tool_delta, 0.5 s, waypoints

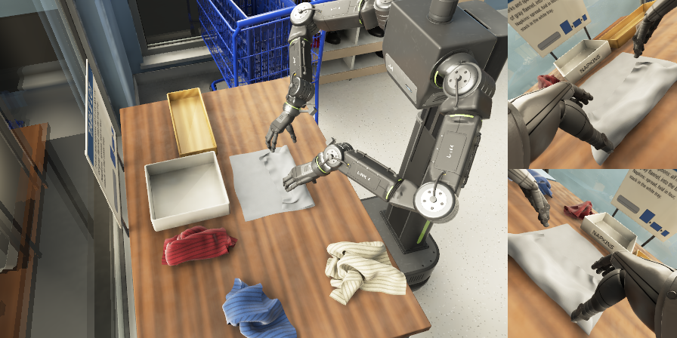R 70 1027 1054, 11 98 -18, -89 1 -46, 78, tips 13 -6 104, 18 85 106, 3 84 106, -10 85 102, -24 84 88. L 118 1027 880, 0 98 22, 100 -1 3, 78, tips 12 6 105, 18 -85 106, 3 -85 105, -11 -85 102, -23 -85 88. Base. Camera 1906, -2 74 68, 100 3 0

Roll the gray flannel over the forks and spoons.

R521500524493503524500t500500500m500500500r500500500l500500500 L516502523507503475499t500500500i500500500m500500500r500500500l500500500 B500500500
